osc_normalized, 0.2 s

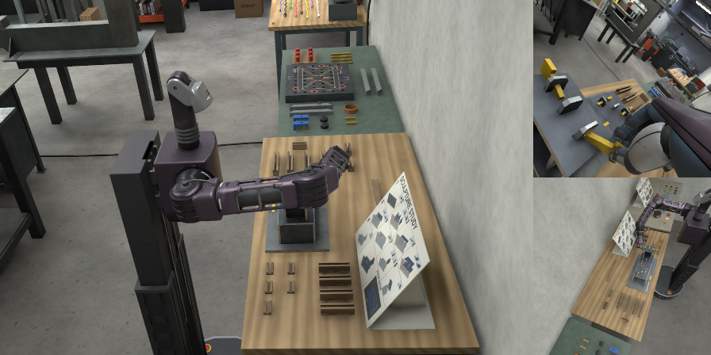R 407 171 229, -7 8 -99, -34 94 10, 0, tips 12 34 104, 20 45 105, 5 46 105, -8 33 50, -17 32 46. Base. Camera 373 -1283 1246, -7 83 -56, 100 4 -7

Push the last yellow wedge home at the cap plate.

[-0.007, -0.022, 0.002, 0.011, 0.001, -0.173, 1.00, 0.000, 0.000, 0.000, 0.000, 0.000, 0.000, 0.000, 0.000, 0.000, 0.000, 0.000, 0.000, 0.000, 0.000, 0.000, 0.000, 0.000, 0.000]
